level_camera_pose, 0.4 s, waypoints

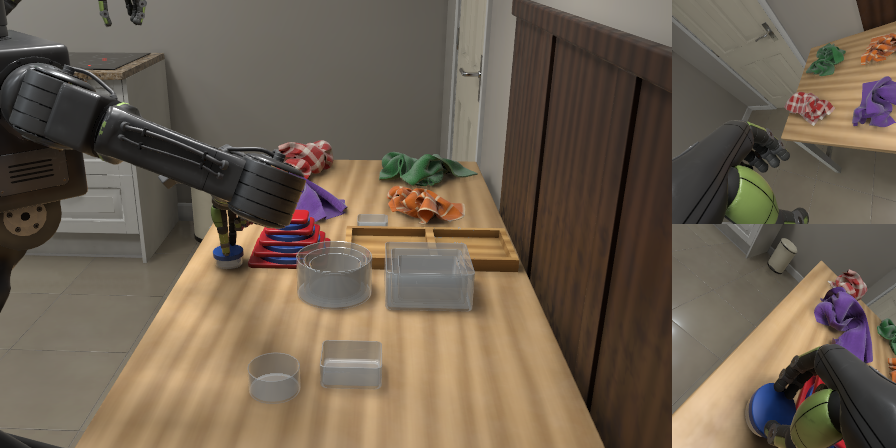R -220 546 1282, 0 100 2, -4 -2 100, 31, tips 15 24 124, 23 69 125, 6 69 125, -10 40 66, -22 39 60. L -485 145 1642, 0 100 0, -78 0 -63, 55, tips 15 -12 124, 21 -82 126, 4 -82 125, -12 -83 122, -27 -84 109. Base. Camera 591, 0 37 93, 100 0 0
R445637570500600502496498600031t500500500i500500500m500500500r500500500l500500500 L379536661500600500422500437055t500500500i500500500m500500500r500500500l500500500 B500500500

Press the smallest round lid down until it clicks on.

R445641570499600501496499600033i501502501m500501500 Ll499499500
